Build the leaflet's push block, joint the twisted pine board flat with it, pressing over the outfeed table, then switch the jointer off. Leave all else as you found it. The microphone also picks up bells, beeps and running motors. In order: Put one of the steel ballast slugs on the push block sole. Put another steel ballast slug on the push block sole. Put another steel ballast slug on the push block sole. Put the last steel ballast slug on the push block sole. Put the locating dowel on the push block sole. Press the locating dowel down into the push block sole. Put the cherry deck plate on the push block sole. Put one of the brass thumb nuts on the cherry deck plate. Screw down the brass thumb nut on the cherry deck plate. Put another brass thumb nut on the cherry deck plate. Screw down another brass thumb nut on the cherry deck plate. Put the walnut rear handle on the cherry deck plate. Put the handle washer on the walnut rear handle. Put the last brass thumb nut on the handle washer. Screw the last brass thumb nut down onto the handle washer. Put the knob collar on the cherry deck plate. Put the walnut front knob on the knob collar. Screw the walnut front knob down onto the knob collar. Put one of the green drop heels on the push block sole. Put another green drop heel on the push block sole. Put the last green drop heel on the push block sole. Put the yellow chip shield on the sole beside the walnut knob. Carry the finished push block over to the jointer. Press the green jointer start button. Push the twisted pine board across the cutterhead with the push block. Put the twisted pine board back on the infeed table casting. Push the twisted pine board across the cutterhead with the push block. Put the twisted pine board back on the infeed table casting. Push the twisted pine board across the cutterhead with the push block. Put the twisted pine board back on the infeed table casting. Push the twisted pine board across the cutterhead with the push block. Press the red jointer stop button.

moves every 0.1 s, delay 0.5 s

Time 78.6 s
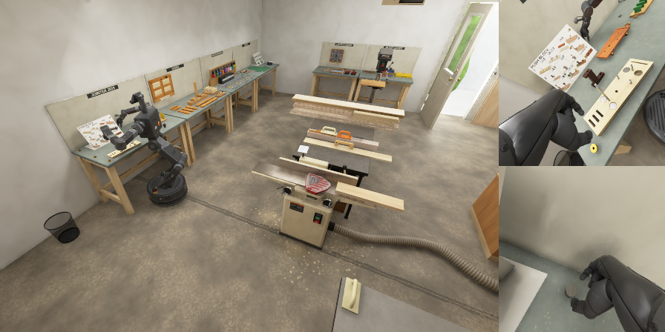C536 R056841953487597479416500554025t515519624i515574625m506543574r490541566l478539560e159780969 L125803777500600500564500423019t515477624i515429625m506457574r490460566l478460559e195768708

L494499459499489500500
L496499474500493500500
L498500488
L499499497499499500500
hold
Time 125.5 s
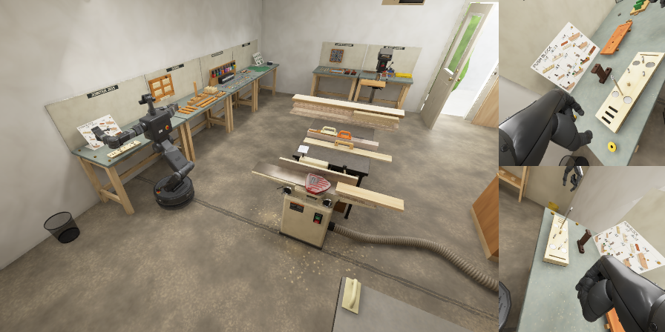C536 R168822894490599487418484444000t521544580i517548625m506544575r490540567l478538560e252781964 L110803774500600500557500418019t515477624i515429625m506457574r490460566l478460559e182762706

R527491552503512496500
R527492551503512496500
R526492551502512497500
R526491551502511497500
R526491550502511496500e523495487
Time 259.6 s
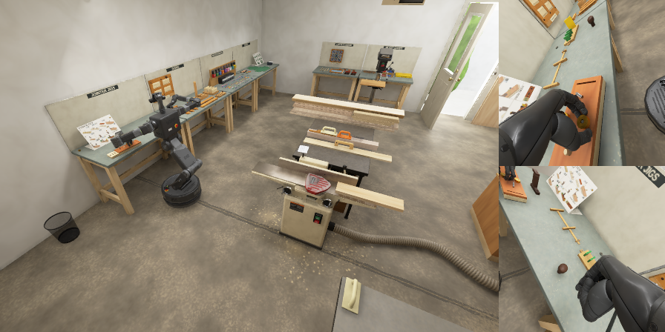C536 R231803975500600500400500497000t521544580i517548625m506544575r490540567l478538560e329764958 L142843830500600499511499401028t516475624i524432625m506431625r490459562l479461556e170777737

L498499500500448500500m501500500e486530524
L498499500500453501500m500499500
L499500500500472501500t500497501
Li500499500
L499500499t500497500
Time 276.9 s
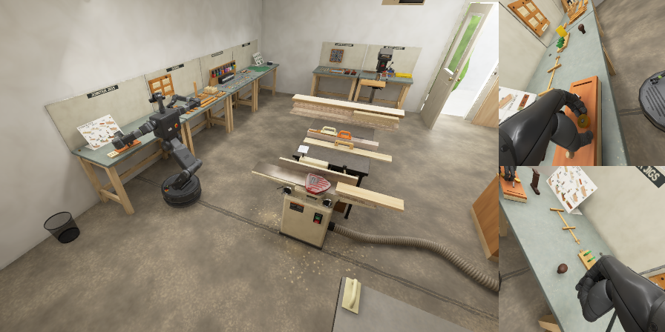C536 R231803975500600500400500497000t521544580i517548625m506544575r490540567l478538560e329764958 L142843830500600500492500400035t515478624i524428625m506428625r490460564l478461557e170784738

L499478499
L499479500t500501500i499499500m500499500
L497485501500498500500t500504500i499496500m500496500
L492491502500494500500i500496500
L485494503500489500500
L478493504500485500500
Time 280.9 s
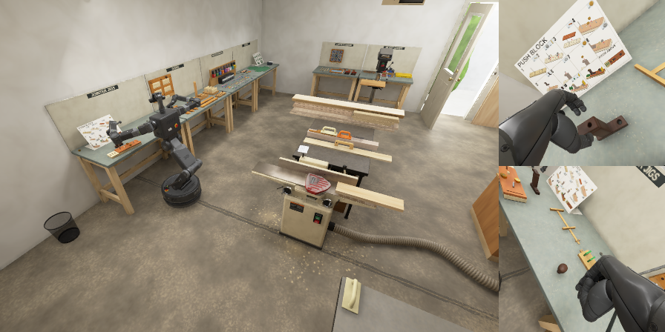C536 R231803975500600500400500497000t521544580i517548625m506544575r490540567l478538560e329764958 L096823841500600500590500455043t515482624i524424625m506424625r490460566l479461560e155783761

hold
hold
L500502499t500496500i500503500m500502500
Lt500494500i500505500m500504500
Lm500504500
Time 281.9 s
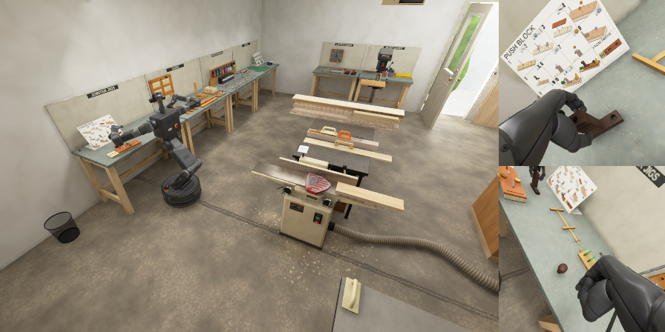C536 R231803975500600500400500497000t521544580i517548625m506544575r490540567l478538560e329764958 L096835842499600500589501455038t515479624i524427625m506426625r490460566l479461560e156787761

Lt500501500i499500500m500504500
Lt500495499i499502500m500502500
Lt501484496i499507498m500506498r500500498l500499498
Lt502474491i499513496m500510495r500500497l501500497
Lt503472489i498514495m500512494l501500497
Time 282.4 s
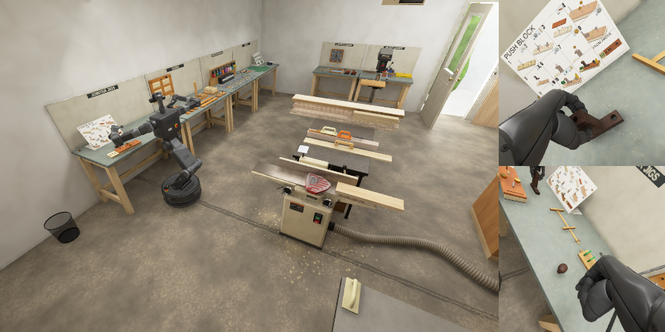C536 R231803975500600500400500497000t521544580i517548625m506544575r490540567l478538560e329764958 L096835842499600500590501455027t515474624i524433625m506432625r490459566l479461560e156787761

Lt503471490i498514496m499513495r500500497l501499497
Li498514496r500500497l501500498
Ll500500498
Lr500500497l500500498
hold
Lt502472490r500499497l500499498
hold
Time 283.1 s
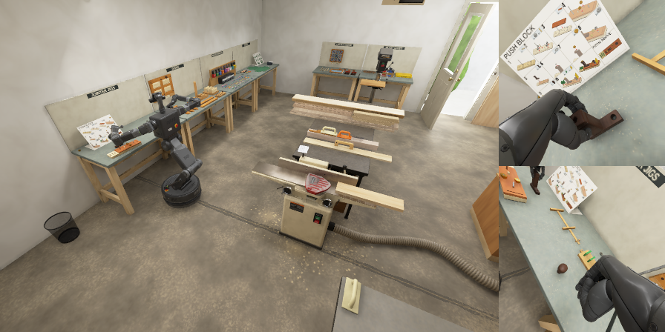C536 R231803975500600500400500497000t521544580i517548625m506544575r490540567l478538560e329764958 L096836842499600500589501455022t515472624i523435625m506435624r490459563l479461556e156787761

hold
Lr499499498l500499498
hold
L500498498
L500495498
L500487498
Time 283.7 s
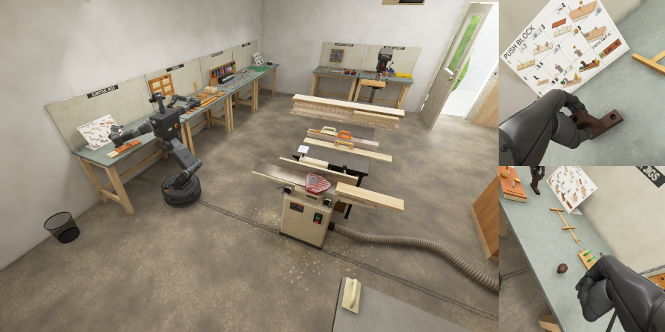C536 R231803975500600500400500497000t521544580i517548625m506544575r490540567l478538560e329764958 L096836842499600500590501455022t515471624i523434625m505434625r490458558l479459552e156787761

L501478498
L504466495500501500500
L507456491499502500500
L508450489
L509448489500502500500
L509447488e502479491
L509446487500502499500e502478492
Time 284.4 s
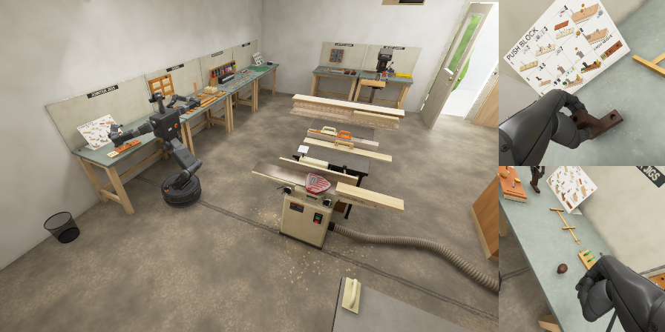C536 R231803975500600500400500497000t521544580i517548625m506544575r490540567l478538560e329764958 L096831841500600500590500456022t515471624i523434625m505434625r490458556l478459551e156786760

L511450486500503499500e502479493
L514457483500503500500
L520472475500503500500
L527485466500503500500
L531495460500504499500
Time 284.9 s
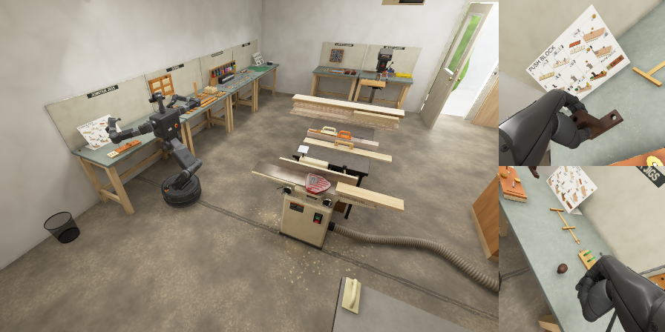C536 R231803975500600500400500497000t521544580i517548625m506544575r490540567l478538560e329764958 L100808836499600500588501453022t515471624i523434625m505434625r490458556l478459551e156777756

L532498460500504499500
L525500468500503500500
L518500478500502500500
L509501489
hold
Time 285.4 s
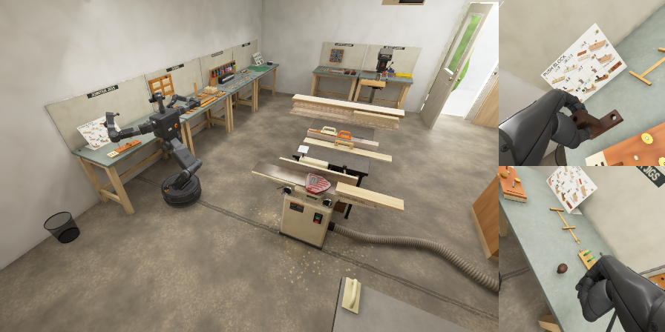C536 R231803975500600499400500497000t521544580i517548625m506544575r490540567l478538560e329764958 L109790826499600500586500449022t515471624i523434625m505434625r490458556l478459551e161770746

hold
Lt501473490r500499499
hold
hold
hold
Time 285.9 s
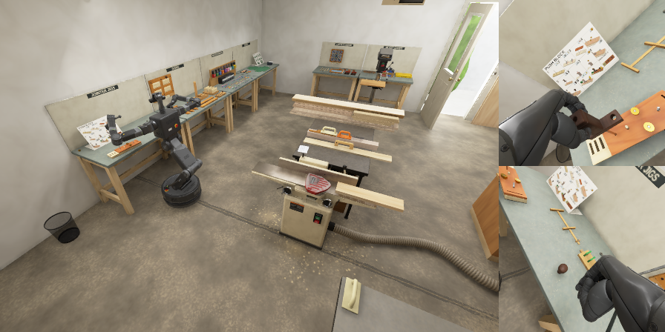C536 R231802975500600500400500497000t521544580i517548625m506544575r490540567l478538560e329764958 L120790811499600500583501445022t515471624i523434625m505434625r490458556l478459551e174769732

L499501501500501499500
L498503502
L498505502500501498500
L498506501
L498506501
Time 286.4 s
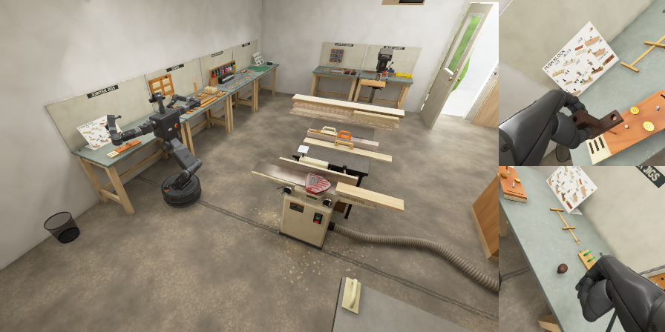C536 R231803975500600500400500497000t521544580i517548625m506544575r490540567l478538560e329764958 L120790811499600500583500445022t514471624i523434625m505434625r490457556l478458551e174769732

L498506500500500499500
L499505500
L500504500
L500503500
L500503500
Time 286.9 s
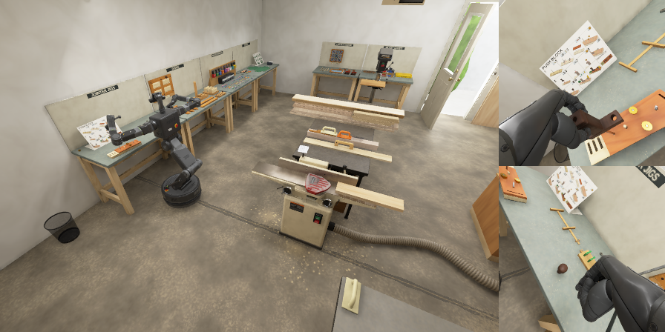C536 R231803975500600500400500497000t521544580i517548625m506544575r490540567l478538560e329764958 L120792812502600500583499444022t514471624i523434625m505434625r490457556l478459551e173770733

L499504500
L499504500
L499504500
hold
L500501500
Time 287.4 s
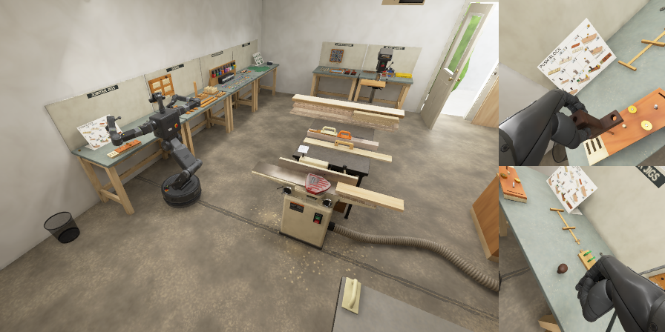C536 R231803975500600500400500497000t521544580i517548625m506544575r490540567l478538560e329764958 L120794812502600500583498444022t514471624i523434625m505434625r490457556l478459551e174770732

hold
hold
hold
hold
hold
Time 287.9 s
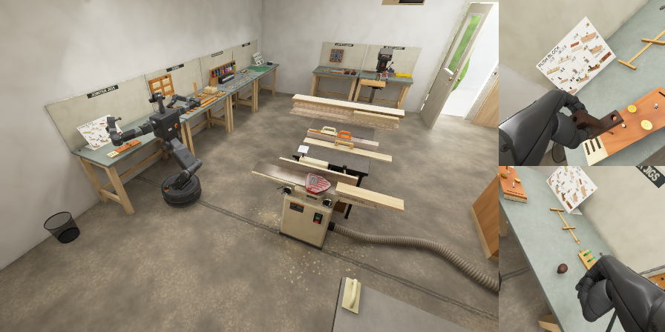C536 R231803975500600500400500497000t521544580i517548625m506544575r490540567l478538560e329764958 L120796812502600500583498444022t514471624i523435625m505434625r490457556l478459551e174771732

L499499501
hold
Lt503473490
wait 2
L500504500
L500510500
L500517500
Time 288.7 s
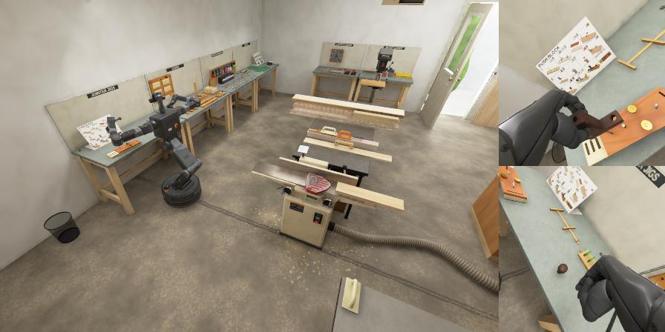C536 R231803975500600500400500497000t521544580i517548625m506544575r490540567l478538560e329764958 L120796812502600500583498444022t514471624i523434625m505434625r490457556l478459551e174771732

L499521500
L499524500
L500525500501500500500
L500525500
L499526500
L499526501
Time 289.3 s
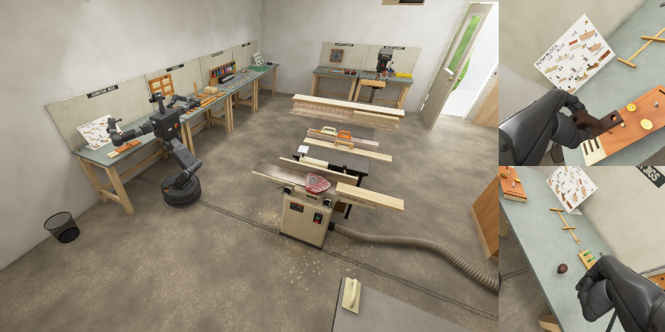C536 R231803975500600500400500497000t521544580i517548625m506544575r490540567l478538560e329764958 L120801812502600500583498444022t514471624i523434625m505434625r490457556l478459551e175771732

L499524501
L499519501
L499515500
L499508500
hold
